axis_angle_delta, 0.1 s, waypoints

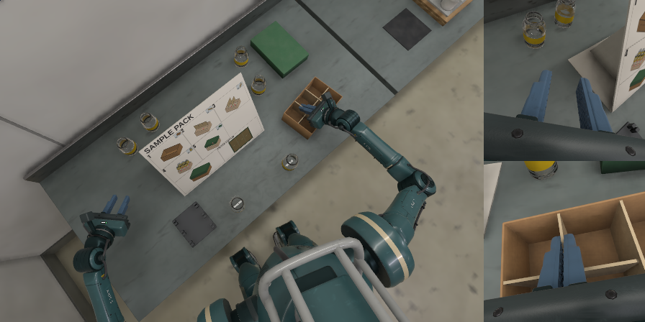R 535 -388 70, 73 25 -64, 34 -94 2, 2. L 526 348 207, 66 -46 -59, -57 -82 1, 30. Base. Camera 270 49 1121, 18 -11 -98, -50 -87 0

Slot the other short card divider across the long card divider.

right position: 0.0 0.0 0.1; rotation: -0.04 -0.07 -1.00 0.5; gripper: 1.6
left rotation: -0.33 -0.78 -0.54 0.3
base: 0.0 0.0 0.0
